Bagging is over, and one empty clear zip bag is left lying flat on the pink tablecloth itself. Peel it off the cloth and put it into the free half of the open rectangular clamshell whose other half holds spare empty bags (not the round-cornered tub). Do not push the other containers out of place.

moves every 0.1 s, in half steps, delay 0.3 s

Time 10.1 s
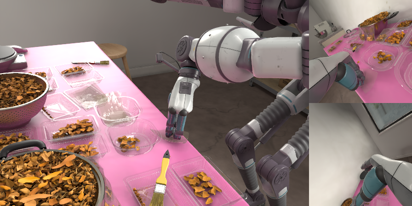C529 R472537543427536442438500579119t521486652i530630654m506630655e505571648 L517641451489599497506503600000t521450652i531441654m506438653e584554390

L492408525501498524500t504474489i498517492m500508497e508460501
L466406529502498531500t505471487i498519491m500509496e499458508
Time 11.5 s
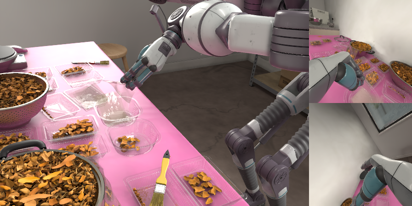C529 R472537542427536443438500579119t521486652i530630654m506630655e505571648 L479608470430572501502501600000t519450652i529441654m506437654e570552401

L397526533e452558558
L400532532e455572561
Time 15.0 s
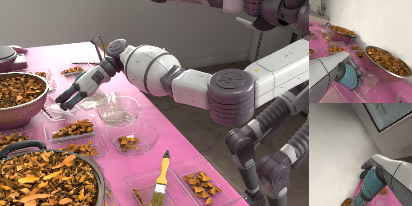C529 R472537542427536442438500579119t521486652i530630654m506630655e506571648 L428636483424564501501500600000t519450653i531441654m506436655e551599433

hold
Lt504492497i499503498m500501498
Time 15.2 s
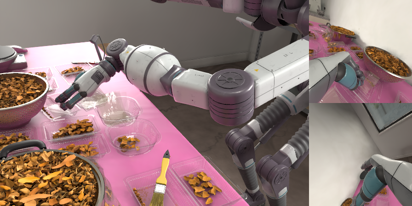C529 R472537542427536442438500579119t521486652i530630654m506630655e506571648 L428636483424564501501500600000t519450653i531441654m506436655e551599433

Lt503503500i500490502m500492500
Lt502513501i500483502m500487500
Lt503516501i500482501m500485500
Lt501513501i499483501
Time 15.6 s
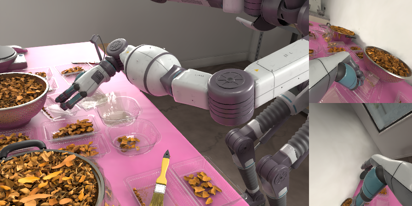C529 R472537542427536442438500579119t521486652i530630654m506630655e506571648 L428636483424564501501500600000t519450653i531441654m506435654e551599433

Lt500506500i499492499m500495500
hold
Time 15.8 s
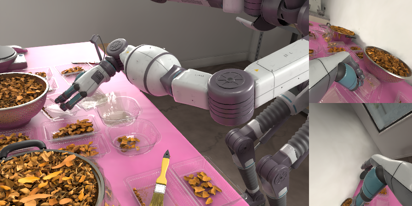C529 R472537542427536442438500579119t521486652i530630654m506630655e506571648 L428636483424564501501500600002t521453653i530433655m506429654e551599433

hold
hold
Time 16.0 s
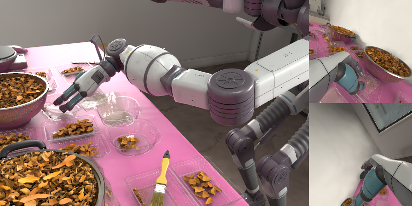C529 R472537542427536442438500579119t521486652i530630654m506630655e506571648 L428636483424564501501500600022t521464653i530422655m506420654e551599433

hold
L510486502
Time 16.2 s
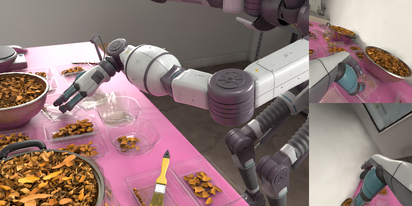C529 R472537542427536442438500579119t521486652i530630654m506630655e506571648 L428636483424564501501500600026t521465653i530419655m506419654e551599433

L522468505
L536448508e507480479
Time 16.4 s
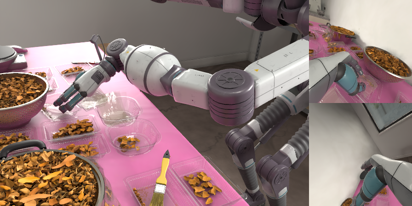C529 R472537542427536442438500579119t521486652i530630654m506630655e506571648 L428636483424564501501500600026t521465653i529419654m506419654e551599433

L547438511501500503500e506476474
L556432512e510476472
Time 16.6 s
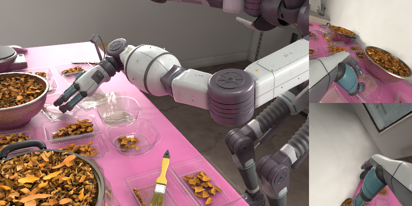C529 R472537542427536442438500579119t521486652i530630654m506630655e506571648 L428635483424564501501500600026t521465653i529419654m506419654e551599432

L561434510500500504500e512482470
L563434511e511478474
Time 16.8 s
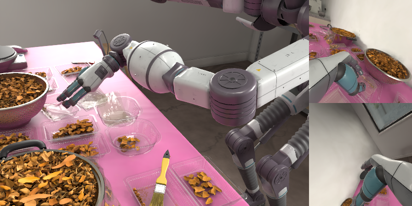C529 R472537542427536442438500579119t521486652i530630654m506630655e506571648 L432630484423564501501500600026t521465653i529419654m506419654e552598430

L563440509500500504500e511480474
L554448510e508482482
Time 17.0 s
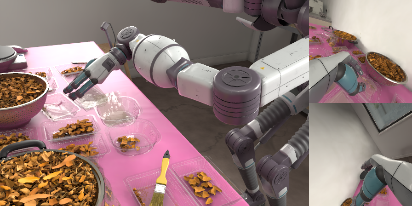C529 R472537543427536442438500579119t521486652i530630654m506630655e506571648 L437623485423563501501500600026t521465653i529419654m506419654e553595427

L544460508499500502500e505488487
L526476504e502492494
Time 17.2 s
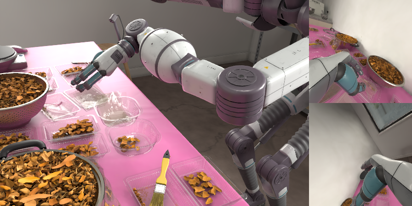C529 R472537542427536442438500579119t521486652i530630654m506630655e506571649 L444616486421562501501500600026t521465653i529419654m506419654e554593424

L510492502e502498496
Le497498501
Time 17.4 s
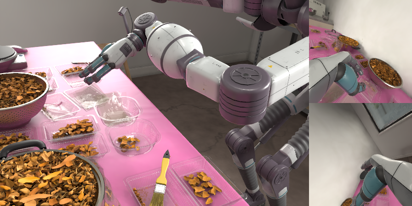C529 R472537542427536442438500579119t521486652i530630654m506630655e506571649 L450610487420561501501500600026t521465653i529419654m506419654e556591422

hold
hold
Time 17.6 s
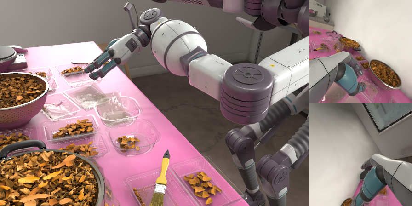C529 R472537542427536442438500579119t521486652i530630654m506630655e506570649 L453607488420560501501500600026t521465653i529419654m506419654e556590421

hold
hold
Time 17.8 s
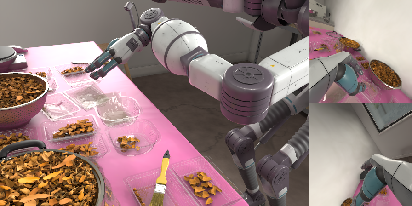C529 R472537542427536442438500579119t521486652i530630654m506630655e506571648 L453607488420560501501500600026t521465653i529419654m506419654e556590421

hold
hold
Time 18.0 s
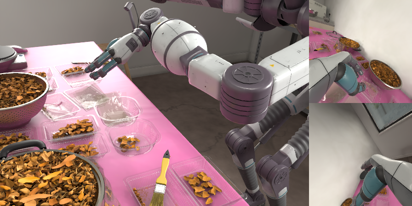C529 R472537542427536442438500579119t521486652i530630654m506630655e505571648 L453607488420560501501500600026t521465653i529419654m506419654e556590421

hold
hold
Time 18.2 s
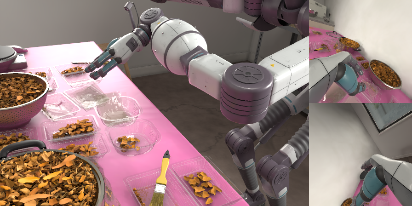C529 R472537542427536442438500579119t521486652i530630654m506630655e505571648 L453607488420560501501500600026t521465653i529419654m506419654e556590421

hold
hold
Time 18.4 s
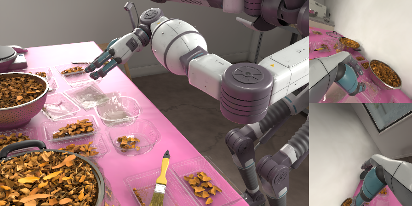C529 R472537542427536442438500579119t521486652i530630654m506630655e505571648 L453607488420560501501500600026t521465653i529419654m506419654e556590421

hold
hold
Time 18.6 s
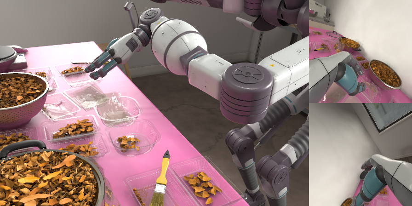C529 R472537542427536442438500579119t521486652i530630654m506630655e505571648 L453607488420560501501500600026t521465653i529419654m506419654e556590421

done
